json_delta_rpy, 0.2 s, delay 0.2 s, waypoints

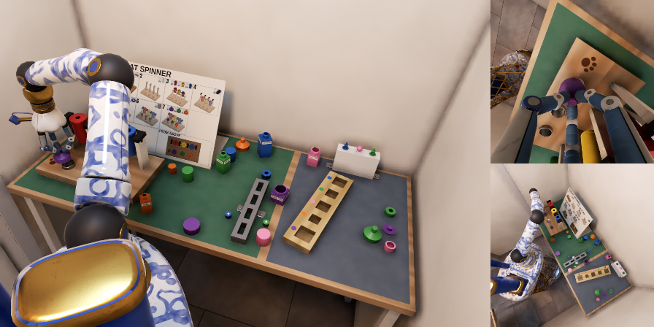R 584 101 107, 1 1 -100, 75 -66 0, 10, tips 0 -12 146, 12 7 146, -12 7 146. Base. Camera -436 -75 838, 69 -31 -66, -38 -93 5

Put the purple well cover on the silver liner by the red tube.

{"arm": {"position": {"x": 0.2, "y": -2.2, "z": -3.1}, "rotation": {"roll": 0.1, "pitch": -0.2, "yaw": 0.0}, "grip": 0.00, "thumb": {"thumb_x": 0.0, "thumb_y": 11.7, "thumb_z": -6.1}, "index": {"index_x": -15.2, "index_y": -8.3, "index_z": -9.1}, "middle": {"middle_x": 14.9, "middle_y": -8.4, "middle_z": -9.0}}, "base": {"forward": 0.0, "left": 0.1, "turn_left": 0.0}}
